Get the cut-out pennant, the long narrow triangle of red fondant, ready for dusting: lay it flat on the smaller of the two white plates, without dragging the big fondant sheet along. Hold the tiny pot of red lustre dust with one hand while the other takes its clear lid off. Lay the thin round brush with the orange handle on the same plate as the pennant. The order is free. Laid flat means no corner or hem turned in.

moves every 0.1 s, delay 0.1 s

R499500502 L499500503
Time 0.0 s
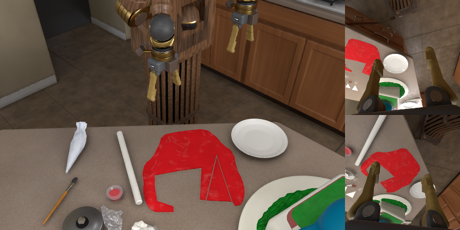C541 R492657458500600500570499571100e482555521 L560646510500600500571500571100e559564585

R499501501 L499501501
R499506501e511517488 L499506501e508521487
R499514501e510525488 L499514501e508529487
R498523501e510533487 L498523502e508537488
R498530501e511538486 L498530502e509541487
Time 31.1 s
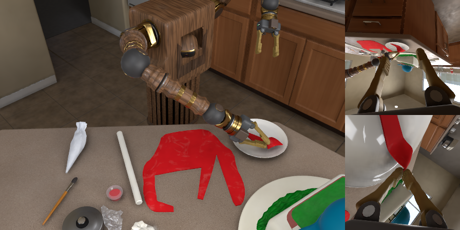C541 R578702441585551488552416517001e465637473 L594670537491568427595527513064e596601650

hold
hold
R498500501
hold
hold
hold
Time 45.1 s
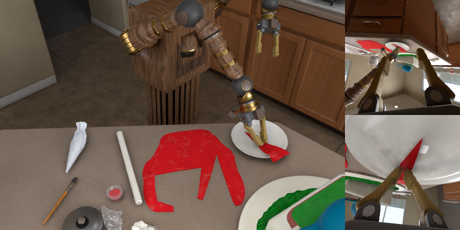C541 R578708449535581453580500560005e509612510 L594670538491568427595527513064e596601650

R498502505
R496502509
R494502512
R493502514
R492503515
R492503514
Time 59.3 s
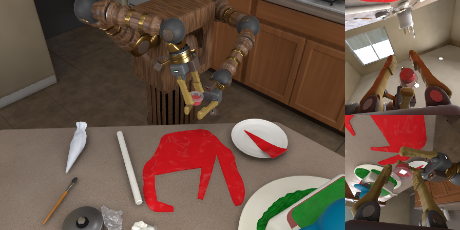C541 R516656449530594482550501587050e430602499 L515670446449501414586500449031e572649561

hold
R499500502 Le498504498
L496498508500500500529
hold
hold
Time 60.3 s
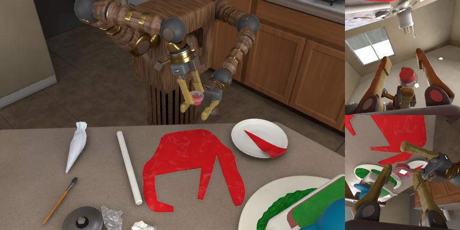C541 R516656449530594482550501587050e430602499 L515668446449501414586500449060e572647561

L495470508
L495477508
hold
hold
hold
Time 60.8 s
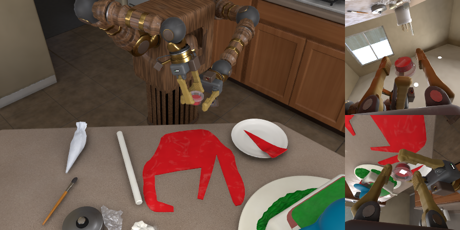C541 R516656449530594482550501587050e430602499 L515660446450500413587500450060e570639562

hold
L495498508499500501480
hold
hold
L495498507500500500500
hold
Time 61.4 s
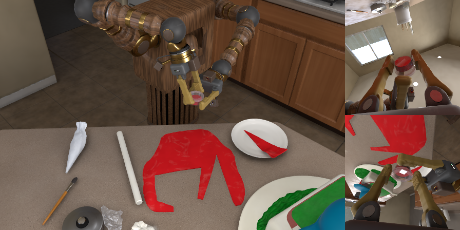C541 R516656449530594482550501587050e430602499 L515660446451500413587500451040e570639562

L494498507500500500486
hold
L494498508
hold
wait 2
R498497501
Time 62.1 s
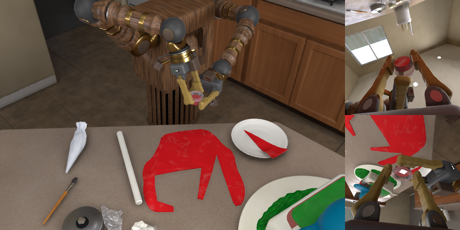C541 R516656450530594483550500587050e430602499 L515660446451500413587500451036e570639562

R498494501
R498490501
R499488501
R499485501
R499482502
R497483502
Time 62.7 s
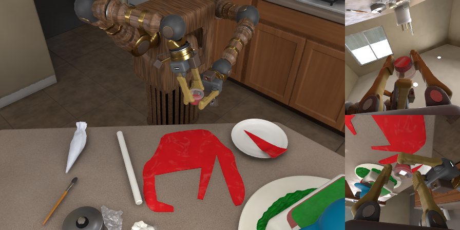C541 R516653449530594482550500587050e430602499 L515660446451500413587500451036e570639562

R498480502
R498481502
hold
hold
hold
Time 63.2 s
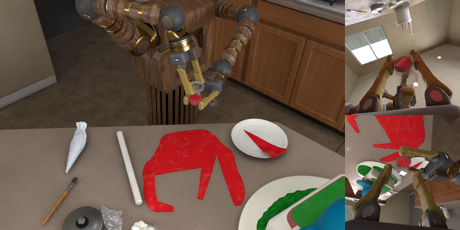C541 R516647450530594482550501587050e431600501 L515660446451500413587500451036e570639562

R498498501
hold
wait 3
R497499502 L496498507
hold
hold
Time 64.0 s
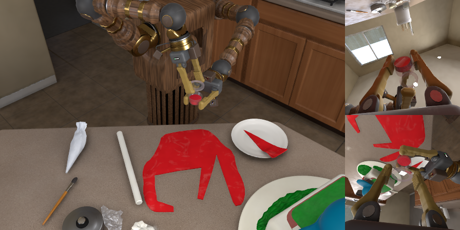C541 R516646449530594482550501587050e431600501 L515660446451500413587500451036e570639562

hold
R498500502
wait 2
R484499495e507508488
R468500489e496515486
R452506481501500501500e483530479
R442515477502501502500e477543472
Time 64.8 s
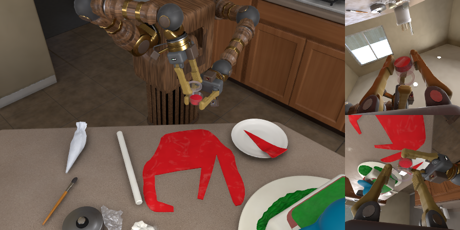C541 R511647447529594483550500587050e426604499 L515660446451500413587500451036e570639562

R439519476501503503500e476549472
R439525477502504504500e479550475
R440531479502505504500e483547480
R440535479503505505500e487545483
R440539480503505506500e489544486
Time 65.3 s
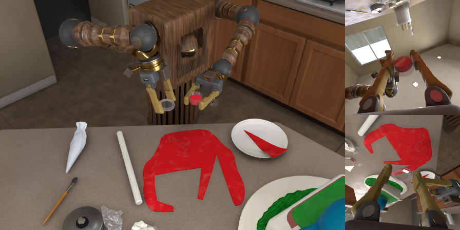C541 R492658438524596486552499585050e415622491 L515660446451500413587500451036e570639562

R440539480503505506500e492542488
R441541480503505506500e495539490
R442545480504505507500e499535491
R442549480505505508500e502529492
R442548480505505508500e503520494
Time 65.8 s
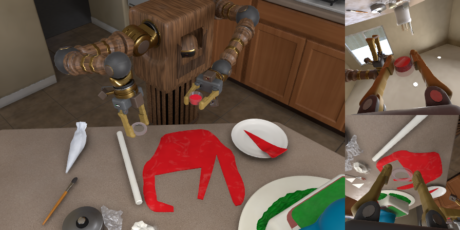C541 R470674429517598489557499582050e407645488 L515660446451500413587500451036e570639562

R442548481505505507500
R443548482505504507500
R448548484504504507500
R456548487503503506500
R470546493
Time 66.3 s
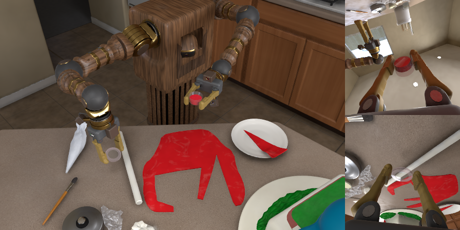C541 R448695419507600496563499578050e405657489 L515660446451500413587500451036e570639562

R482543498501501503500
R491534502
R495525503
R497515504
R498507505500500500516
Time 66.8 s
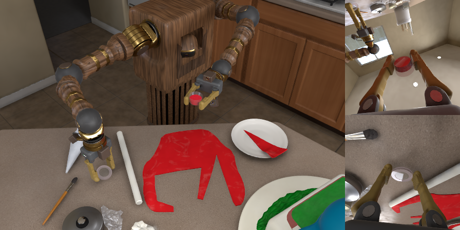C541 R442710417504600497564500577050e404660489 L515660446451500413587500451036e570639562

hold
R498499505
hold
hold
hold
hold
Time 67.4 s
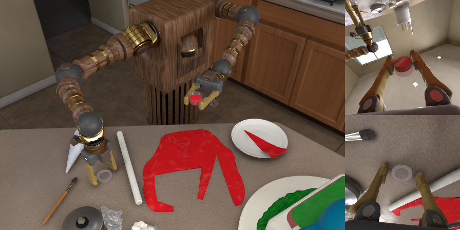C541 R442711417504600497564500577066e404660489 L515660446451500413587500451036e570639562

hold
R499498504
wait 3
R498498505
hold
hold
R498482505
R500465505500499499500
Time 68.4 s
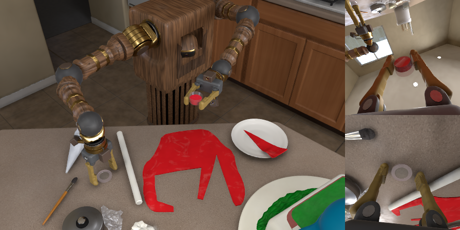C541 R442711417504600497564500577066e404660489 L515660446451500413587500451036e570639562

R508447508499499498500
R519439512498498497500
R533440518497497496500
R544444522497496495500
R550448524496495494500
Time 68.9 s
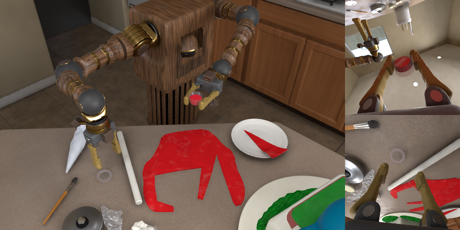C541 R449691419507600494563500578066e405656488 L515660446451500413587500451036e570639562

R553449525496495493500
R554450526496495493500
R555451526496495493500
R556451526496495493500
R556451526496495493500
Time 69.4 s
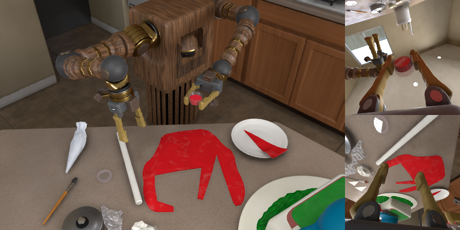C541 R471671428516598489557500582066e408646487 L515660446451500413587500451036e570639562

R555451527496495493500
R556452526495495492500e534456494
R557454527495495492500e537458494
R558458527496495493500
R558468527497496494500
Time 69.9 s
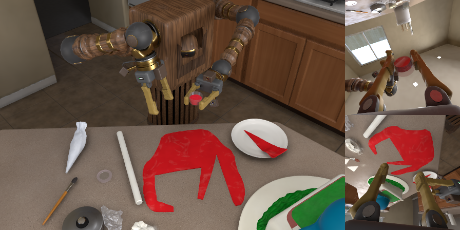C541 R493653438525595484552500585066e416632486 L515660446451500413587500451036e570639562

R556480527
R551494525
R544504521
R530514515
R517521510
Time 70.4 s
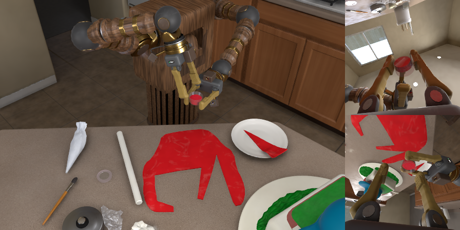C541 R514648447529594483550500587066e427620486 L515660446451500413587500451036e570639562

R507524505e516506490
R501524503
R499517502
hold
hold
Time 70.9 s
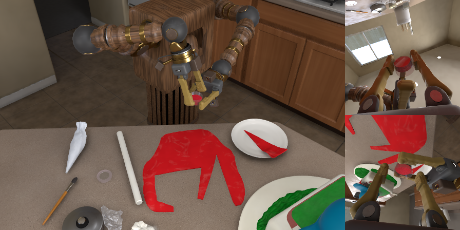C541 R517656449530594483550500587066e428622484 L515660446451500413587500451036e570639562

hold
hold
R498499502500500500473
hold
R498499502
hold
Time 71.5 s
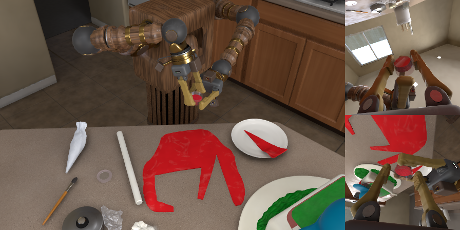C541 R517657449530594483550500587047e428622484 L515660446451500413587500451036e570639562

hold
hold
R498499501500500500496
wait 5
L495498508499500500528
hold
hold
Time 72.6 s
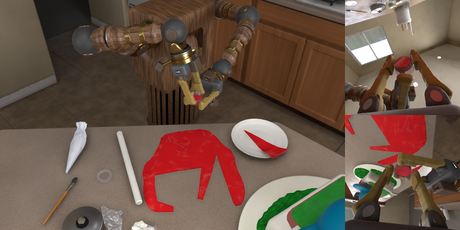C541 R517657449530594483549500587042e428622484 L515660446451500413587500451040e570639562

L495498508500501500500
hold
hold
hold
hold
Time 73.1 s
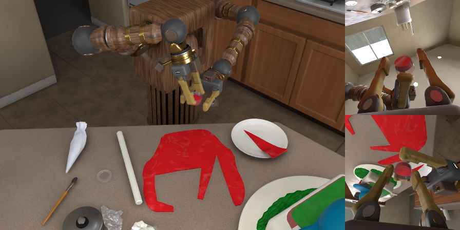C541 R517657448530594483549500587042e428622484 L515660446450500413587500450064e570639562

L499498513
L506498524
L516498539
R499499502 L524498552499499500500e542484527
R494502498500501500500 L530498559500499500500
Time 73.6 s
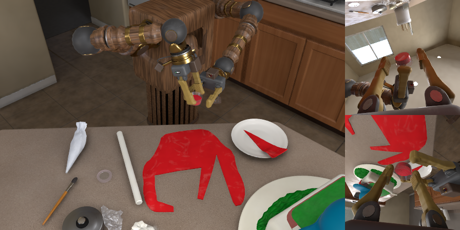C541 R517657448530594483549500587042e428622484 L520660454451500413587500451064e577632568

R485507490500502500500 L534499561502499500500
R473513482500503500500 L538501560506497501500
R464517474500503500500 L541503558510494502500
R458520470500504500500 L544504556514492502500
R455522468500504500500 L546505555517490502500
